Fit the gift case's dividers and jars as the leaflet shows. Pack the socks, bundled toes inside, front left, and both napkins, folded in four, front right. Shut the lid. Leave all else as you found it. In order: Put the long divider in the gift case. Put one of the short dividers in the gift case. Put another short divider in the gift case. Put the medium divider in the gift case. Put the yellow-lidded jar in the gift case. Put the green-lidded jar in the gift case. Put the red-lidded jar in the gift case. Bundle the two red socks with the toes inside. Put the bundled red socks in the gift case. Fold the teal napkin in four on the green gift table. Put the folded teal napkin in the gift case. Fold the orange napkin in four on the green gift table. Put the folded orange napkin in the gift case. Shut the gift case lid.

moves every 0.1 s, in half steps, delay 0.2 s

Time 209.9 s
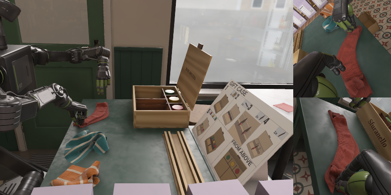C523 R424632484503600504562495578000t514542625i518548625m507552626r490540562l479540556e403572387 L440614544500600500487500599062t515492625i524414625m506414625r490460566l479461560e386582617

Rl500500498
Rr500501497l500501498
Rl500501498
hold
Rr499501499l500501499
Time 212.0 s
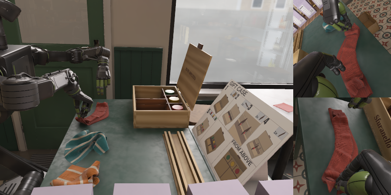C523 R427624488488598485561519577000t514541625i517550625m506551626r490543556l478542551e413561399 L440614544500600500487500599062t515492625i524414625m506414625r490460566l479461560e386582617

R518488524486502510500
R518492524488500511500
R516496523488500511500e519488551
R516500523486500510500
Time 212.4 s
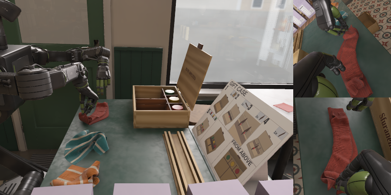C523 R431621492480595475559532574000t514541625i517550625m506551626r490543556l478542551e419557410 L440614544500600500487500599062t515492625i524414625m506414625r490460566l479461560e386582617

R519502522486500510500
R517506521486500510500
R516508520486500510500
R514510519486500510500
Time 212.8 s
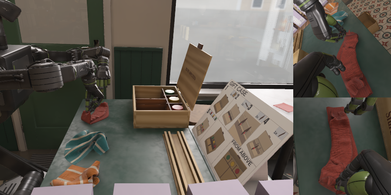C523 R435620497472589465556545570000t514541625i517550625m506551626r490543556l478542551e423556422 L440614544500600500487500599062t515492625i524414625m506414625r490460566l479461560e386582617

R513514516486500510500
R511516512488500511500
R510518511488500511500
R506518509486500510500
